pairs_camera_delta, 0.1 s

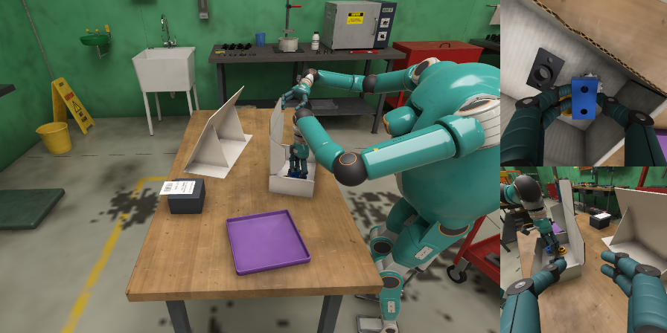R 183 -272 1315, -49 74 -47, -85 -27 46, 50, tips 0 -34 146, 12 33 146, -12 33 147. L 189 30 1140, 1 84 54, 25 52 -82, 31, tips 0 25 145, 12 -24 146, -12 -23 147. Base. Camera 1495, -2 -84 -54

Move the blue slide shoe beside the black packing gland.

R: position x=+0 y=+0 z=+0 thumb thumb_x=+0 thumb_y=+0 thumb_z=+0 index index_x=+0 index_y=+0 index_z=+0 middle middle_x=+0 middle_y=+0 middle_z=+0 | L: position x=+2 y=-16 z=+4 rotation rx=-0.2 ry=-4.2 rz=-3.4 grip=-15 thumb thumb_x=+0 thumb_y=-13 thumb_z=-4 index index_x=+0 index_y=+10 index_z=-3 middle middle_x=+0 middle_y=+11 middle_z=-3 | base forward=+0 left=+0 turn_left=+0.0
